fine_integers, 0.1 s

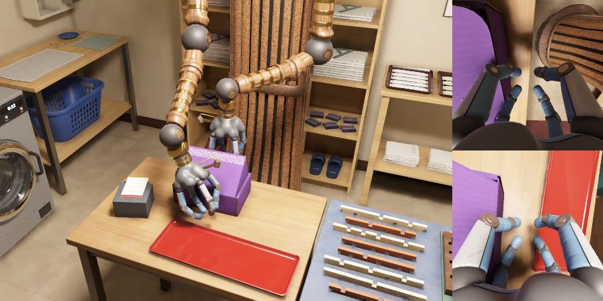R 683 39 56, 13 48 -86, 84 -52 -16, 45, tips 0 -32 179, 33 0 179, 0 33 179, -32 1 179. L 405 2 101, -1 0 -100, -66 -75 1, 45, tips 0 32 179, 31 0 179, 1 -32 179, -32 0 179. Base. Camera 1697 537 1026, -78 -32 -54, -38 92 0
68300,3921,5612,-23994,-12672,-4998,4518,0,-3221,17866,3252,27,17869,-47,3257,17901,-3213,61,17926,40499,232,10115,29372,-11029,-174,4476,0,3242,17863,3149,29,17911,81,-3193,17903,-3236,27,17900,0,0,0

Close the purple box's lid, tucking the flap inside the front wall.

68103,3959,5537,-24142,-12527,-5012,4533,0,-3153,17888,3346,1,17906,-46,3284,17910,-3307,-287,17919,41273,201,10258,28762,-10742,-2188,4557,0,3182,17876,3530,-165,18015,215,-3294,17934,-3266,26,17912,6,-1,0
